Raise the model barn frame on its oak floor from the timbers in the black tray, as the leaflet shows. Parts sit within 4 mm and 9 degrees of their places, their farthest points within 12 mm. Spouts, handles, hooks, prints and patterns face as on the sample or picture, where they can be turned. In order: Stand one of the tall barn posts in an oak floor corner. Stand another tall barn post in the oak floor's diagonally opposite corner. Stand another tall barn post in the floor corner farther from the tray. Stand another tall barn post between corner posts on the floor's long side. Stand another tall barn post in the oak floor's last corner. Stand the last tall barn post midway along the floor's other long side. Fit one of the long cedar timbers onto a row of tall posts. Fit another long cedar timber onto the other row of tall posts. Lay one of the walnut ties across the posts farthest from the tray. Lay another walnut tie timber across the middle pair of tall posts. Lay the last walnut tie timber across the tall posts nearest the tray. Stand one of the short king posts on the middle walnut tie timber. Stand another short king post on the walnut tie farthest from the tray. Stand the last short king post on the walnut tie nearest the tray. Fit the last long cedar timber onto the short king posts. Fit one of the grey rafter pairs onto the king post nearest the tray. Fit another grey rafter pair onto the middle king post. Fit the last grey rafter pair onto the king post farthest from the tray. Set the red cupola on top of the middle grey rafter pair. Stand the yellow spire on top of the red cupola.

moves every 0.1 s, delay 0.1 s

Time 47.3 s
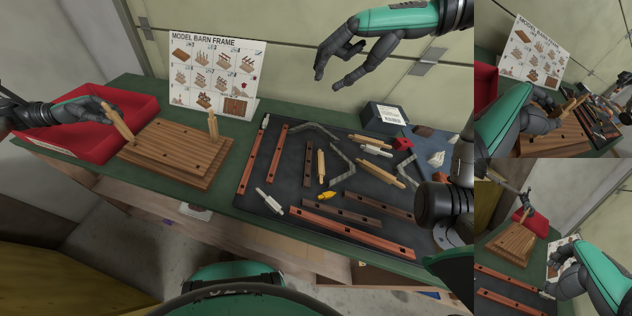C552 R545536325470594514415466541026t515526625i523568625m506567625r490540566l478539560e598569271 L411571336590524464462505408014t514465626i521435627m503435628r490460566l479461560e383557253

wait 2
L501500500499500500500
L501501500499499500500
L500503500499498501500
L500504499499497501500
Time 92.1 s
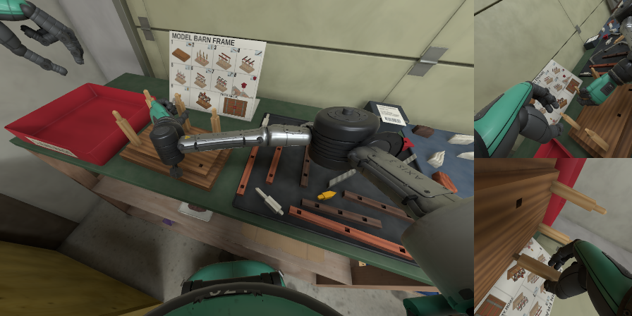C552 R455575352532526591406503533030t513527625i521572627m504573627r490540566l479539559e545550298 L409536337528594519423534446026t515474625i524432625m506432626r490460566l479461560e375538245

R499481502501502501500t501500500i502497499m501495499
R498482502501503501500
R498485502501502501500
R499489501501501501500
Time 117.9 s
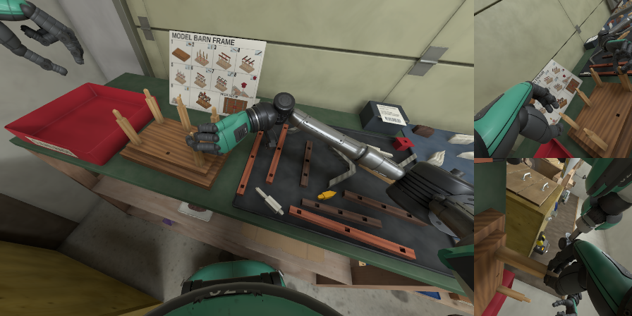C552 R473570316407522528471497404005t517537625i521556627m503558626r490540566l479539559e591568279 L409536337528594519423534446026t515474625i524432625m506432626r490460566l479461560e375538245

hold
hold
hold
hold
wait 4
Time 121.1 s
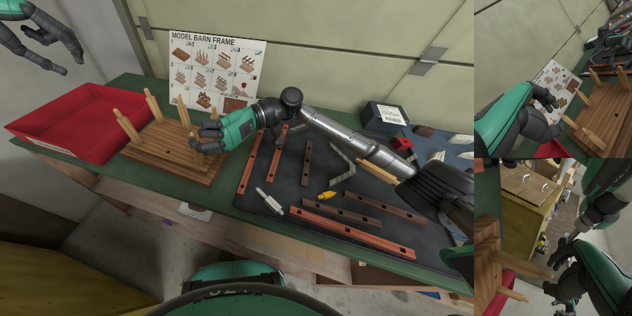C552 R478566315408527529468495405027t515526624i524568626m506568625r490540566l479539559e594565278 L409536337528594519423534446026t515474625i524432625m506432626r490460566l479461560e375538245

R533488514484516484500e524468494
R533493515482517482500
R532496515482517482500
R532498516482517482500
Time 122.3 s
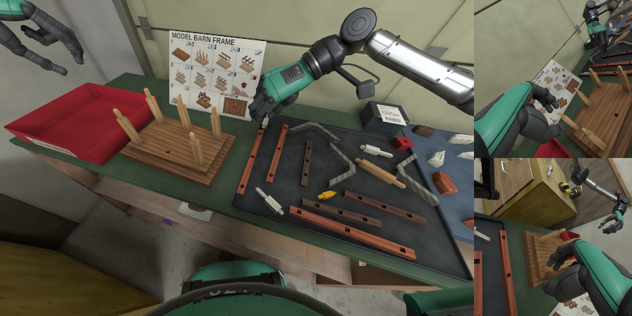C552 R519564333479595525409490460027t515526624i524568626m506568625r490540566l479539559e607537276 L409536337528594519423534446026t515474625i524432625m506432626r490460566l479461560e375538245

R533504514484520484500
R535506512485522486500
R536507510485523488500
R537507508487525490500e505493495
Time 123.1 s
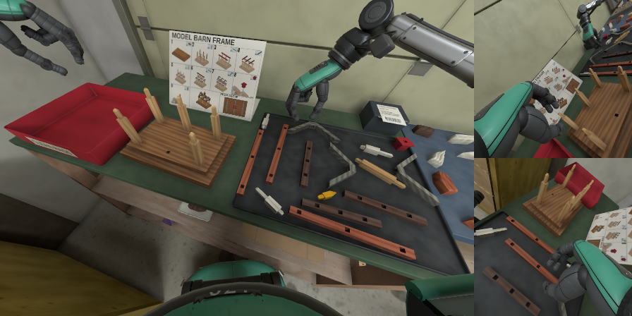C552 R550569340513597482404517523027t515526624i524568626m506568625r490540566l479539559e609532275 L409536337528594519423534446026t515474625i524432625m506432626r490460566l479461560e375538245

R536509495497530497500
R535509493498530499500
R535509491500530500500
R534509489502530500500
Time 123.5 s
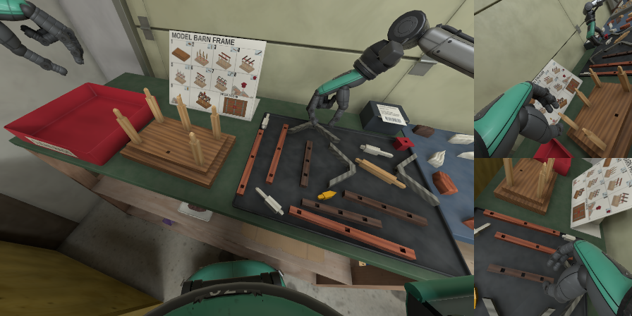C552 R564573338507596472423523559027t515526624i524568626m506568625r490540566l479539559e616532264 L409536337528594519423534446026t515474625i524432625m506432626r490460566l479461560e375538245

R533509487503530501500
R533510486504530502500
R532510486505530502500
R531510485505529501500
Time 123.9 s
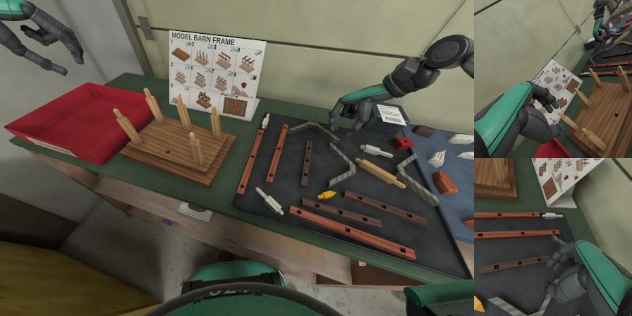C552 R578577333493597475454519587027t515526624i524568626m506568625r490540566l479539559e624532247 L409536337528594519423534446026t515474625i524432625m506432626r490460566l479461560e375538245

R531510485505529501500
R531511485504530502500
R531511485504530502500e501496461
R530512485505530502500e498497466
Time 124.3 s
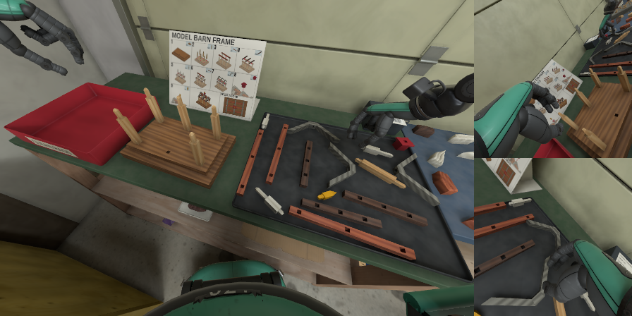C552 R590581327483598487494512599027t515526624i524568626m506568625r490540566l479539559e626529229 L409536337528594519423534446026t515474625i524432625m506432626r490460566l479461560e375538245

R530512485505530501500e497497469
R530515485504530501500
R530514485505530501500
R530517484505530502500
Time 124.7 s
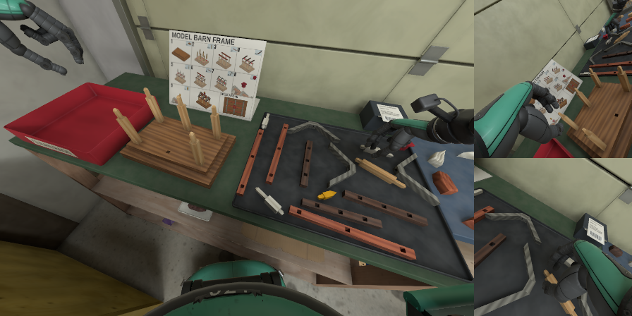C552 R602586322479598502535506593027t515526624i524568626m506568625r490540566l479539559e625528216 L409536337528594519423534446026t515474625i524432625m506432626r490460566l479461560e375538245

R528516485505528502500
R523513488504523501500
R516510492502516501500
R508505496501509500500
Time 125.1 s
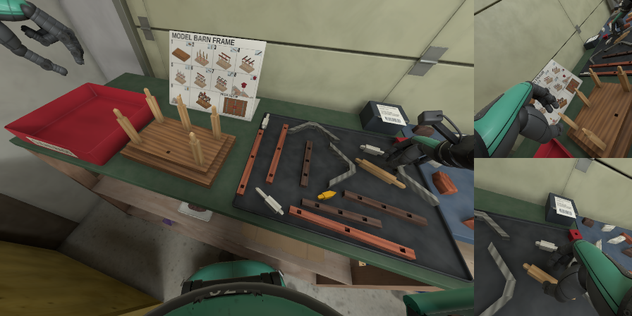C552 R613593316480596517568501574027t515526624i524568626m506568625r490540566l479539559e624526208 L409536337528594519423534446026t515474625i524432625m506432626r490460566l479461560e375538245

R503502499500503500500
hold
hold
R499504500t500496500i500504500m500504500e501503500
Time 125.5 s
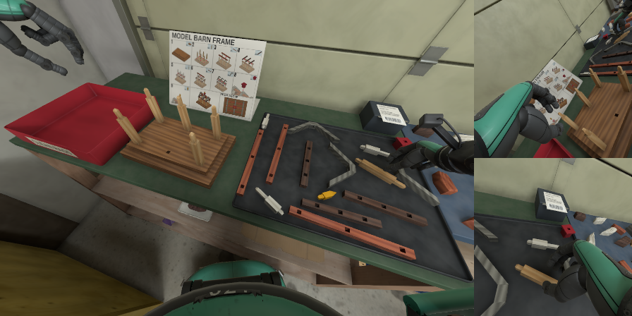C552 R616594315481596519573501568027t515526624i524568626m506568625r490540566l479539559e624526208 L409536337528594519423534446026t515474625i524432625m506432626r490460566l479461560e375538245

R499509499500501499500t500495500m500505500e501504502
R499513499t500496500i500504500m500504500e501503504
R499516499499501499500e501504507
R499514500500501499500e501502507
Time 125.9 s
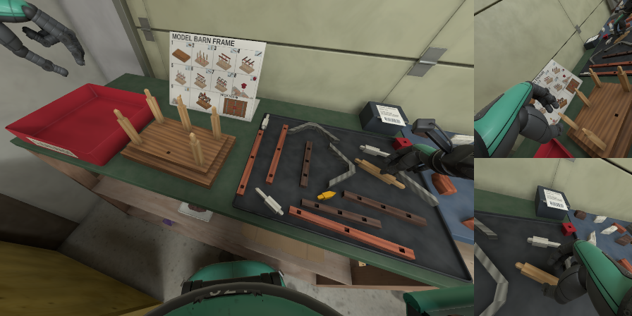C552 R615598315482596519574500568035t515522624i524571626m506572625r490540566l479539559e624527209 L409536338528594519423534446026t515474625i524432625m506432626r490460566l479461560e375539245

R500512500e501501505
R500509500
R501507500
hold
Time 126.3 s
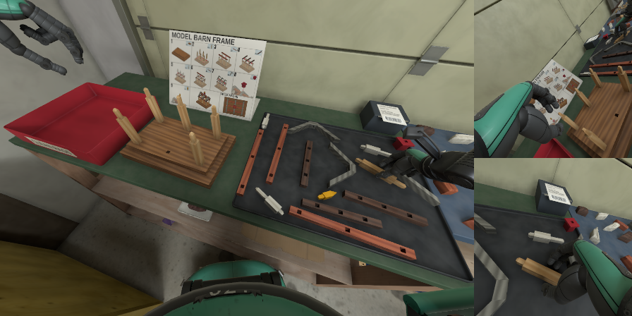C552 R615603315483597520574500567036t515522624i524572626m506572625r490540566l479539559e624528211 L409536337528594519423534446026t515474625i524432625m506432626r490460566l479461560e375538245

R500501500
hold
hold
Rt501507500i497494500m498492500
Rt501511501i498495500m497494501
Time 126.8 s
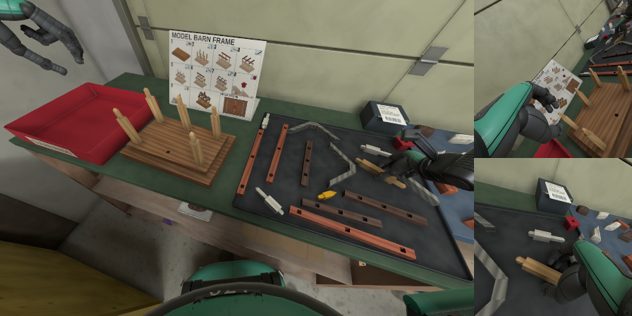C552 R615604315483597520574500567036t515522624i524572626m506572625r490540566l479539559e625528211 L409536337528594519423534446026t515474625i524432625m506432626r490460566l479461560e375538245

Rt501511501i499495501m498494501
Rt501512500i500494501m499493500
Ri500494500m500493499
Rt501510499i499492499m500492498
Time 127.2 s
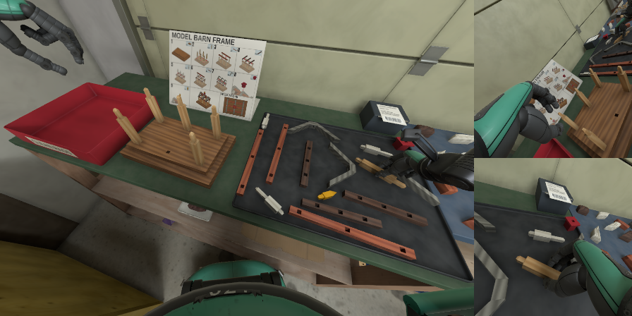C552 R615604315483597520574500567018t516533625i522566627m504565626r490540566l479539559e624528211 L409536337528594519423534446026t515474625i524432625m506432626r490460566l479461560e375538245

Rt501516496i499490498m501491497
Rt501521494
Rt499521494
Rt499522493
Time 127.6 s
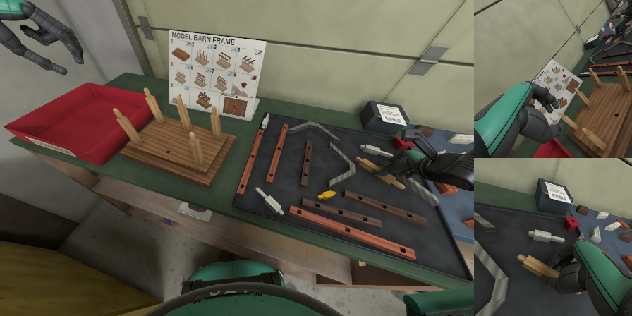C552 R615604315483597520574500567015t517533626i521564627m504563627r490540566l479539559e624528211 L409536337528594519423534446026t515474625i524432625m506432626r490460566l479461560e375538245

Rt497522493
hold
R500499500
R500494500
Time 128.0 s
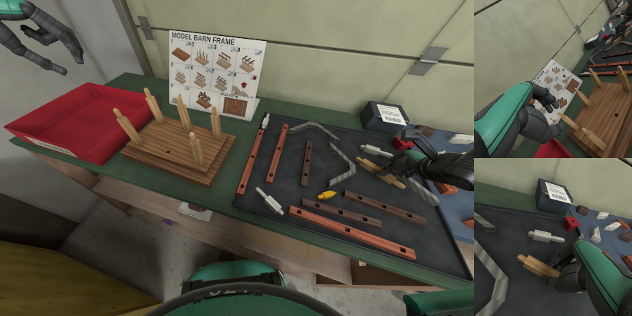C552 R615603315483597520574500567015t515535626i521565627m504564627r490540566l479539559e625528211 L409536337528594519423534446026t515474625i524432625m506432626r490460566l479461560e375538245

R500486500
R500477500
R500471500
R497464501499499499500
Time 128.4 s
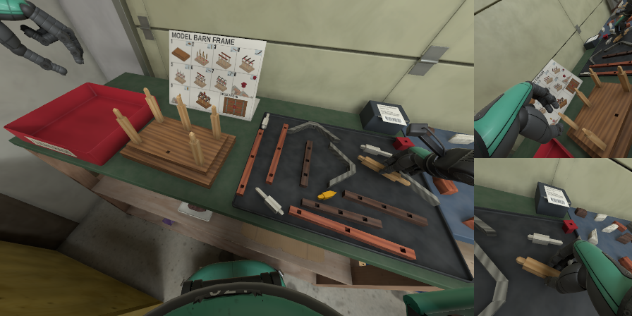C552 R615599315483597520574500567015t514535626i521565627m504565627r490540566l479539559e624527209 L409536337528594519423534446026t515474625i524432625m506432626r490460566l479461560e375538245

R494457502499498499500e499501493
R491449503498496498500
R488445504498495497500
R483445506497493495500
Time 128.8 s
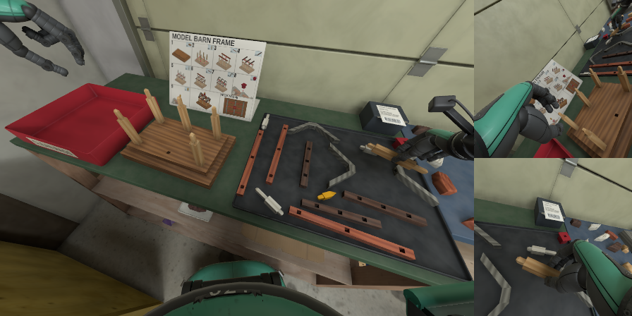C552 R613582316484597518572499569015t514535626i521565627m504565627r490540566l479539559e623527207 L409536338528594519423534446026t515474625i524432625m506432626r490460566l479461560e375539245

R478446509496490493500 L500500500
R470450512495487491500
R464455514494485489500
R457463516493482487500
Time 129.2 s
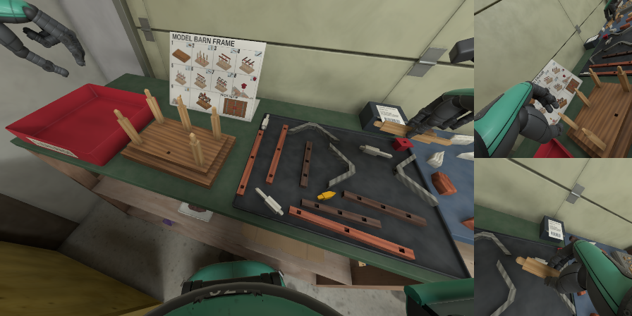C551 R605560319492599511562497578015t514535626i521565627m504565627r490540566l479539559e625527216 L409536338528594519423534446026t515474625i524432625m506432626r490460566l479461560e375539245

R451471517492479485500
R447480519492478484500
R446487519492478484500
R445494519492477484500
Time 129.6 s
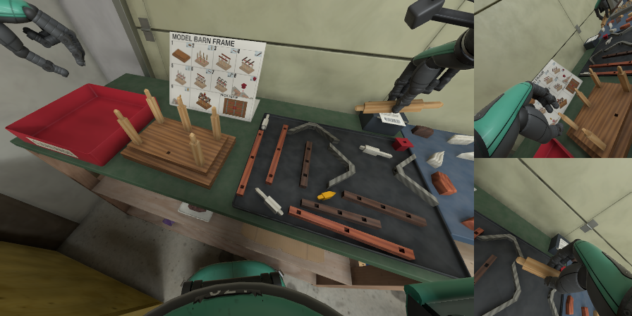C551 R587548325511599501538495592015t514535626i521565627m504565627r490540566l479539559e625528241 L409536338528594519423534446026t515474625i524432625m506432626r490460566l479461560e375539245

R444498518492477484500e473500563
R442500516493477483500e467496559
R441500514495478483500e463495554
R440500511497478484500e461494547
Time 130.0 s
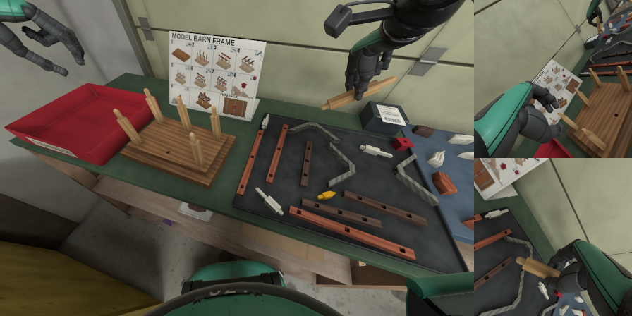C552 R565546333534594496506502600015t514535626i521565627m504565627r490540566l479539559e614528267 L409536337528594519423534446026t515474625i524432625m506432626r490460566l479461560e375539245

R439501508498478485500e462488539
R439501504500479486500e461483533
R440501502502480486500e461477527
R441501500503480487500e461480523
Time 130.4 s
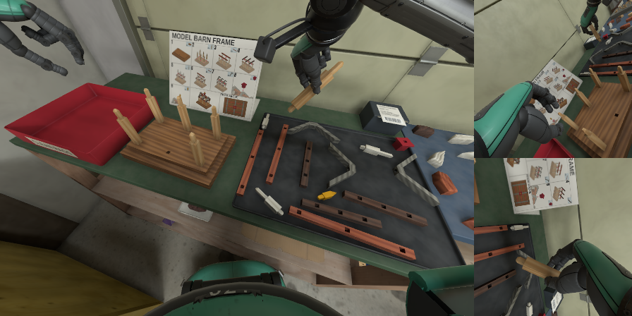C552 R541546337554584507477507597015t514535626i521565627m504565627r490540566l479539559e598524285 L409536337528594519423534446026t515474625i524432625m506432626r490460566l479461560e375538245

R441501498504481488500e458484521
R441502494506482490500e456491519
R441501493507482491500e456493516
R442501491508482491500e458491512
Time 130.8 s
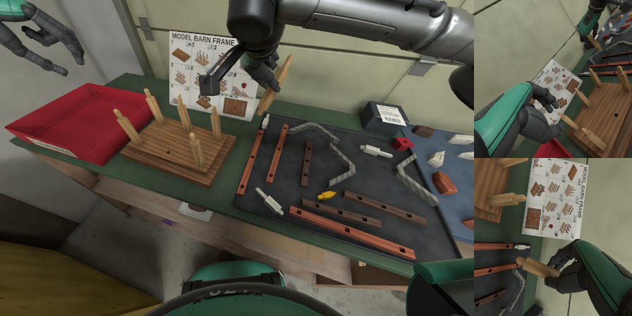C552 R517546337564572527453509588015t514535626i521565627m504565627r490540566l479539559e581517294 L409536337528594519423534446026t515474625i524432625m506432626r490460566l479461560e375539245

R442502489509483492500
R443502488510484493500
R443504487510484493500
R444508487510484493500
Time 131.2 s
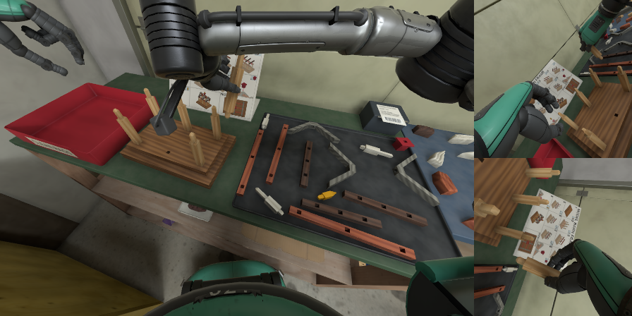C552 R493546334563560550434506575015t514535626i521565627m504565627r490540566l479539559e563514298 L409536337528594519423534446026t515474625i524432625m506432626r490460566l479461560e375538245

R445512488510483493500e458498499
R446517489510484493500e459500497
R448521489510484494500e460511497
R451529489509485494500e466531500
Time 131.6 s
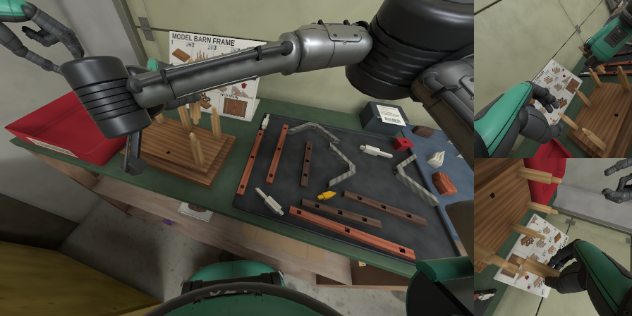C552 R470550331555544571420504560015t514535626i521565627m504565627r490540566l479539559e544514298 L409536337528594519423534446026t515474625i524432625m506432626r490460566l479461560e375539245

R455535491508486494500e471545500
R461542493507488495500e476554498
R468544494506490496500e481554494
R478541495504493498500e488547493
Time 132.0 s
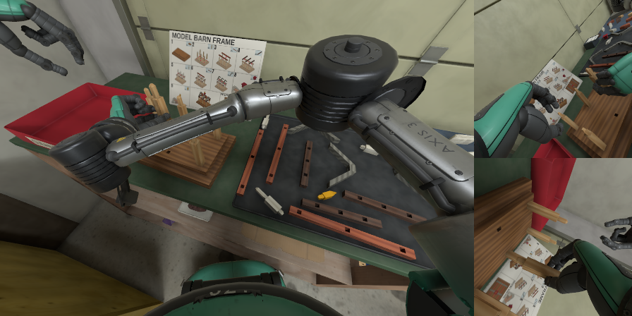C552 R450563327543531585410506544015t514535626i521565627m504565627r490540566l479539559e531529297 L409536337528594519423534446026t515474625i524432625m506432626r490460566l479461560e375538245

R486531497503495499500e494534494
R494518499e499520497
hold
R501501501
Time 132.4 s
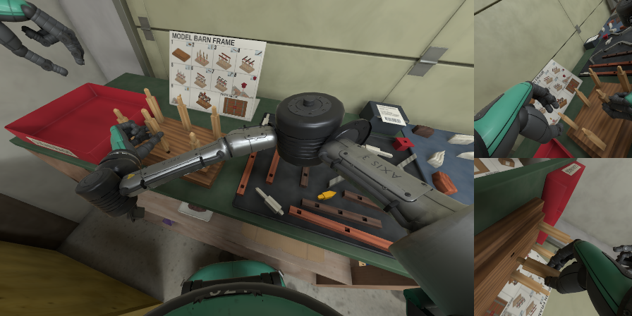C552 R443576326538526589407506537015t514535626i521565627m504565627r490540566l479539559e527544295 L409536337528594519423534446026t515474625i524432625m506432626r490460566l479461560e375539245

hold
hold
hold
hold
R501501500501499502500e504506500
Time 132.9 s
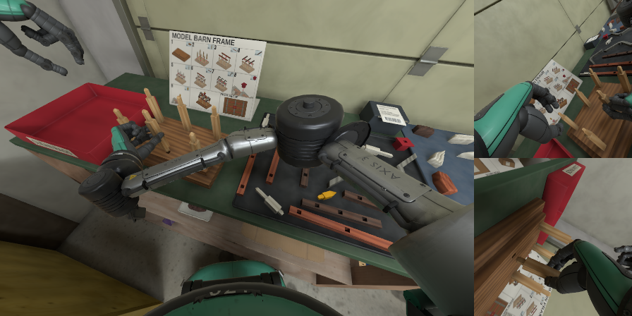C552 R443576326538526589407506537015t514535626i521565627m504565627r490540566l479539559e527544295 L409536337528594519423534446026t515474625i524432625m506432626r490460566l479461560e375539245

R502502500502498504500e507511500
R503504500502498505500
R503504500502499505500e508513500
R502504500502499503500e506514499
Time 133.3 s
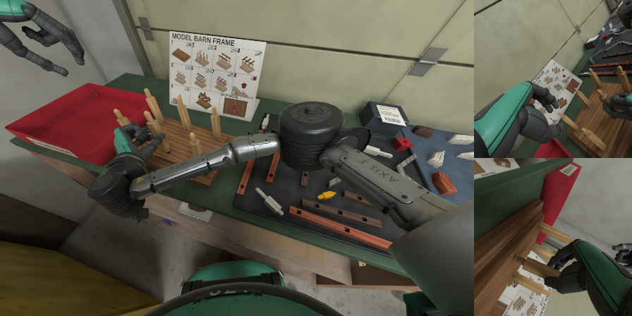C552 R443577326535526590407501535015t514535626i521565627m504565627r490540566l479539559e529547295 L409536337528594519423534446026t515474625i524432625m506432626r490460566l479461560e375539245

R501505500e504513498
R501504500501500501500e503511498
R500505500e502511497
R500505500e502511497
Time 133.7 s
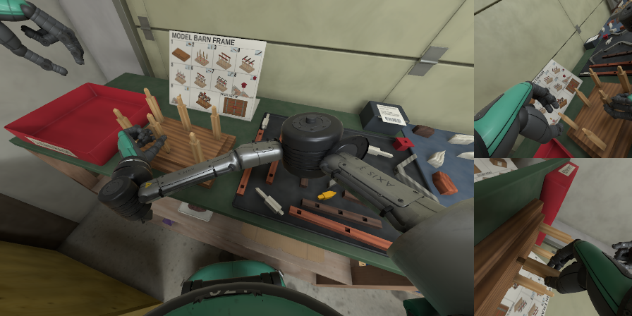C552 R444579326533525591406498535015t514535626i521565627m504565627r490540566l479539559e531552294 L409536337528594519423534446026t515474625i524432625m506432626r490460566l479461560e375538245

R500504500e502510497
R500505500e502510497
Re502508497
hold
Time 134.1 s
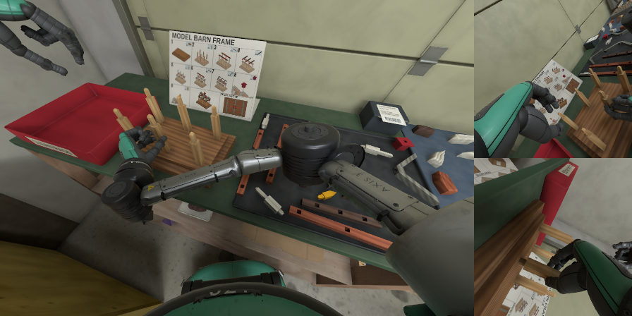C552 R444580326533525591406497535015t511535626i521565627m504565627r490540566l479539559e532556293 L409536337528594519423534446026t515474625i524432625m506432626r490460566l479461560e375538245

R501502501
hold
hold
R501501500t500503499i500495499m500495498
R500500500t501500500i500499500m500499500e501506498
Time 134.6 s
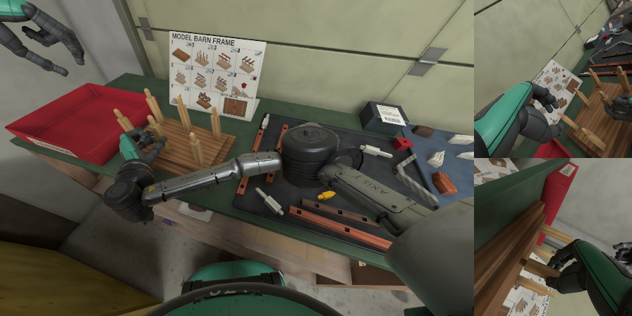C552 R444581326533525591406497535015t511535626i521565627m504565627r490540566l479539559e532558293 L409536337528594519423534446026t515474625i524432625m506432626r490460566l479461560e375539245

Rt500499500i500501500m500501500
R501499500t500500499i500502500m500502500
R501495501t500499500i499503500m500503500e501502500
R500491501t500498500i499503500m500503500e501504499
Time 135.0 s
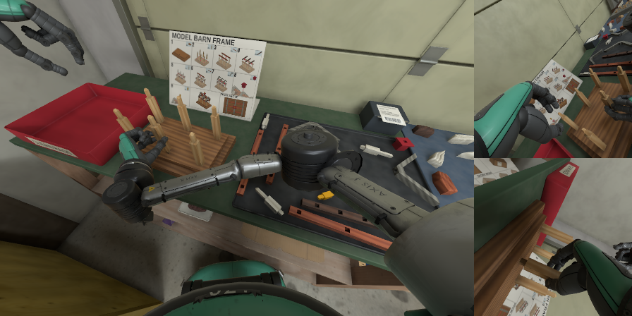C552 R444581326533525591406498535019t511533626i521567627m504567627r490540566l479539559e532559292 L409536337528594519423534446026t515474625i524432625m506432626r490460566l479461560e375538245

R499486501500500499500t502490499i500505499m501506499e500505498
R499482502i502504498m502506498e499501499
R499481502499500499500t503494499i503501499m502502499
R499481502t502499499i502499499m501498499
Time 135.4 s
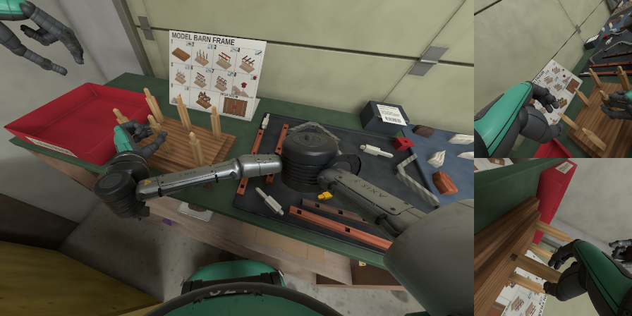C552 R444575327534525591406499535032t513525625i522571626m505573626r490540566l479539559e532560292 L409536337528594519423534446026t515474625i524432625m506432626r490460566l479461560e375538245

R499481502i501498500m501496500
R499481502500501499500t501501500
R499484501
R500488501
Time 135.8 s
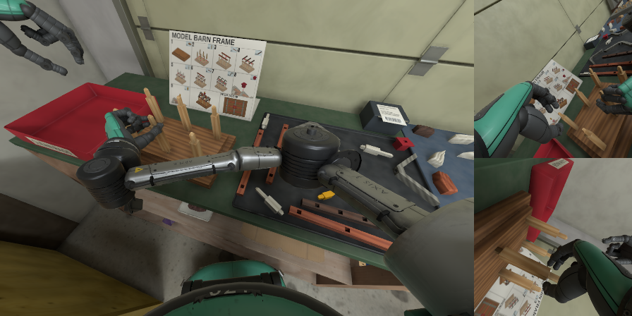C552 R443567328534525590407500536030t514525624i523569626m506569626r490540566l479539559e531558292 L409536337528594519423534446026t515474625i524432625m506432626r490460566l479461560e375538245

R500494500
hold
hold
hold
Rt501513500i499494500m497494501
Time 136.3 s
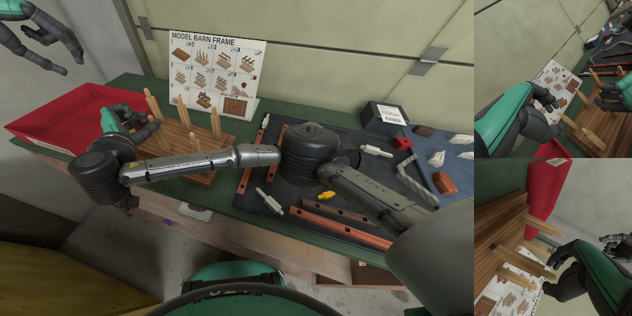C552 R443565328535525590407500536029t515525625i523569626m506569626r490540566l479539559e531556293 L409536337528594519423534446026t515474625i524432625m506432626r490460566l479461560e375538245

hold
Rt501512500m498493500
Rt501508499i499494500m500492498
Rt501509498i499494500
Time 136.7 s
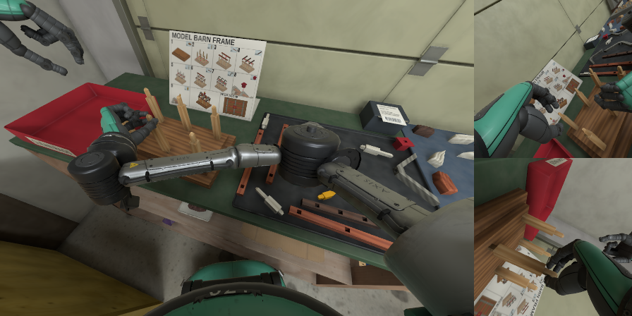C552 R443565328535525590407500536011t516537625i522563626m504563627r490540566l479539559e531556293 L409536337528594519423534446026t515474625i524432625m506432626r490460566l479461560e375538245

Rt501511497m500494499
Rt500511496i499494500m500492498
Rt500509496
Rt499507497i499493499m501492497
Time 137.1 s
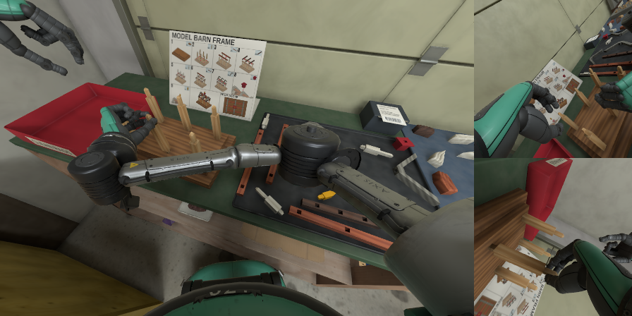C552 R443565328535525590407500536006t516539625i521560627m503560627r490540566l479539559e531556293 L409536337528594519423534446026t515474625i524432625m506432626r490460566l479461560e375538245

Ri500490497
Rt499510496
Rt499513495
hold
R502500500500498501500
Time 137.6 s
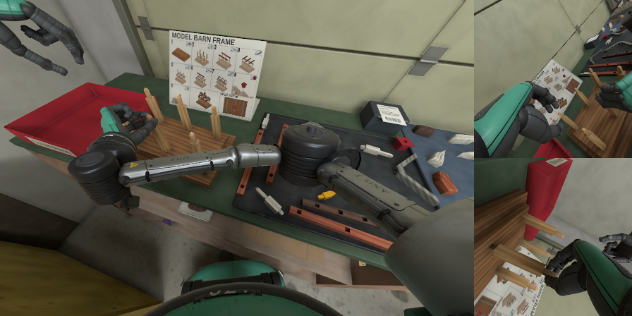C552 R443565328535525590407500536006t515537624i522557627m504558626r490540566l479539559e531556293 L409536337528594519423534446026t515474625i524432625m506432626r490460566l479461560e375538245

R503500499500497501500
R504502499500497502500
R503504499501497502500
R502505499
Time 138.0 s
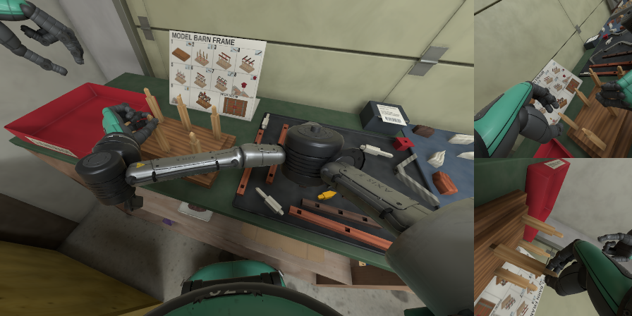C552 R444565328531526591406498533005t515538624i522558627m504558626r490540566l479539559e533557293 L409536337528594519423534446026t515474625i524432625m506432626r490460566l479461560e375538245

R501506499500499500500
R500508500
R500509500t501503500
R500510501t502505500
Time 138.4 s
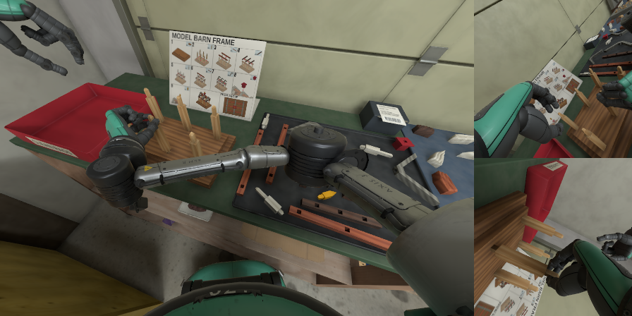C552 R444566328529525592405496531005t512538624i522558627m504558626r490540566l479539559e535558294 L409536337528594519423534446026t515474625i524432625m506432626r490460566l479461560e375539245

R500511501t504507500
R501513501t505513499i500495499m500497499
R501514501t506517496i500496499
R501514502t507519494i500494498m500496498
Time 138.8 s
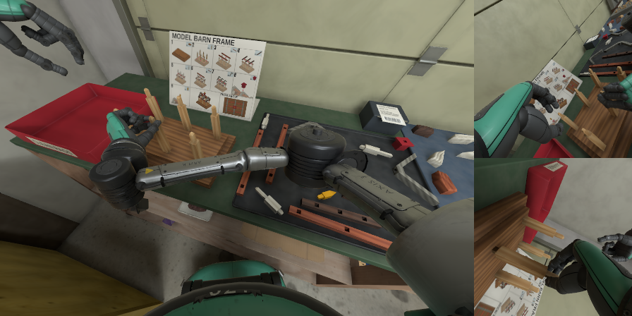C552 R444567328529524593405496531006t512535626i521555626m504556626r490540566l479539559e535559293 L409536337528594519423534446026t515474625i524432625m506432626r490460566l479461560e375539245

R501514502
R501515502
R501515501t503501498
R501515501t502499498
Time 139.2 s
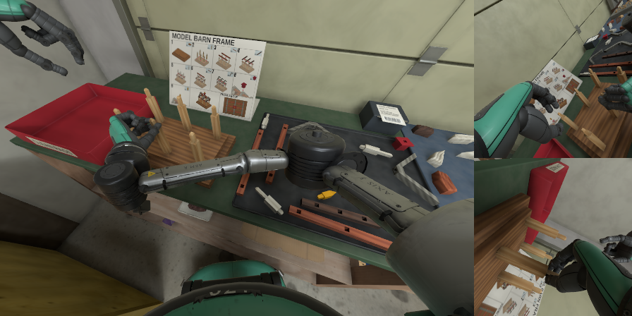C552 R444570328529524593405496531005t514538626i520558627m504558626r490540566l479539559e535560293 L409536337528594519423534446026t515474625i524432625m506432626r490460566l479461560e375539245

R501515501t502498498e501501500
R501517501t503504497
R501500501499500499500t503509497
R501500501498500499500t503513497
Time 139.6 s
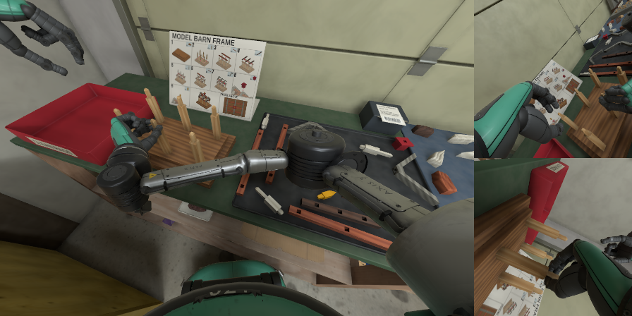C552 R443570328528523593405495530007t515534624i519555626m504556625r490540566l479539559e535559293 L409536337528594519423534446026t515474625i524432625m506432626r490460566l479461560e375539245

hold
hold
hold
Rt500511497i500493498m500495498
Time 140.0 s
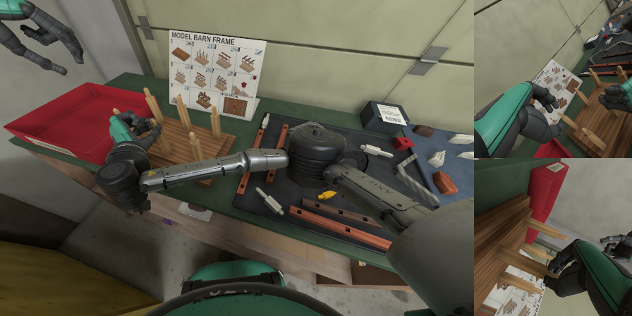C552 R444569328528524593405496530006t517536624i521556626m504556625r490540566l479539559e535559293 L409536337528594519423534446026t515474625i524432625m506432626r490460566l479461560e375538245

R501502499499500499500
R501503497
R500503497499501499500
hold
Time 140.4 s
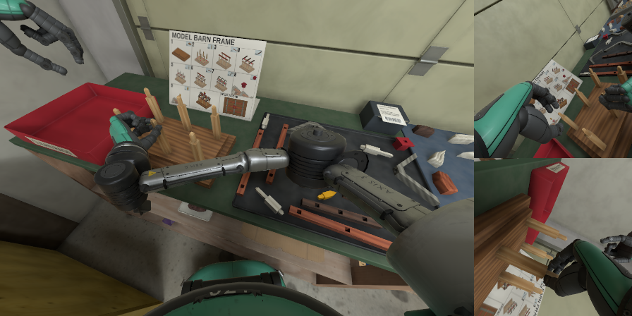C552 R444569327529525593405496530006t517536624i521556627m504557626r490540566l479539559e535559293 L409536337528594519423534446026t515474625i524432625m506432626r490460566l479461560e375538245

R500503499499500499500
hold
hold
Rt500506499i500496499m500497499
